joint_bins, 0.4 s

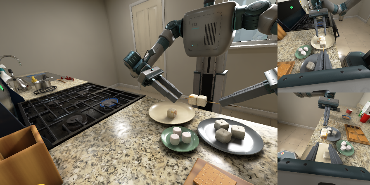R joints 49 15 -40 87 -95 79 -48, 633 71 88, -8 81 -58, 100 9 0, 43. L joints 45 54 -42 94 -67 70 -62, 614 235 97, 8 -82 -57, -100 -10 0, 2. Torso joints 776. Camera 1071 296 308, -66 -66 -36, -67 73 -11

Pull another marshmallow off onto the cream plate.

129 114 123 126 116 123 136 79 128 128 128 128 128 128 129 0 128
